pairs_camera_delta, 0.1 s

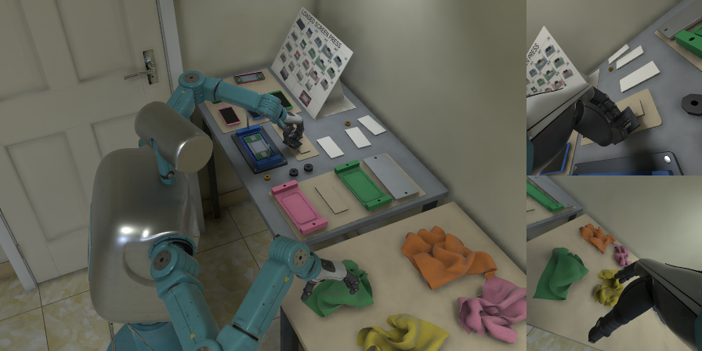R 159 284 1345, 2 73 68, 97 -17 15, 96, tips 15 -12 123, 21 106 124, 4 106 125. L 107 -131 2006, 2 73 68, -71 49 -50, 28, tips 15 -25 125, 21 -67 125, 4 -69 125. Base. Camera 1318, -2 -73 -68

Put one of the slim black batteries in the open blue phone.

R: position x=+0 y=+0 z=+0 | L: position x=-33 y=-2 z=-1 rotation rx=+0.1 ry=+4.2 rz=+3.9 grip=-15 thumb thumb_x=+1 thumb_y=-11 thumb_z=-2 index index_x=+0 index_y=+6 index_z=-2 middle middle_x=+0 middle_y=+4 middle_z=-1 | base forward=+0 left=+0 turn_left=+0.0
